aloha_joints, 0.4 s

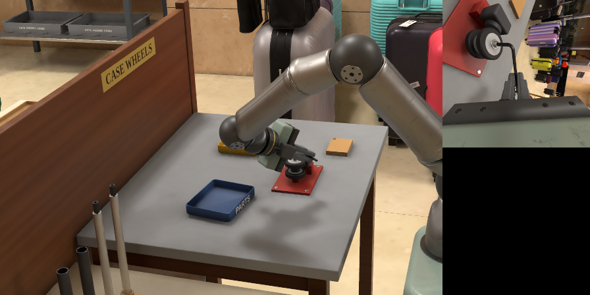R joints -31 34 -36 106 -25 87 -133, 406 -116 105, -60 -62 -50, -35 -36 87, 4. Torso joints 380. Base. Camera 29 1478 885, 32 -85 -42, -94 -33 -6
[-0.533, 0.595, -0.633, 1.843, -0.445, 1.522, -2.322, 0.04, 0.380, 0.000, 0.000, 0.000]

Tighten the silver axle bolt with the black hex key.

[-0.449, 0.691, -0.637, 1.687, -0.289, 1.685, -2.275, 0.00, 0.380, 0.000, 0.000, 0.000]
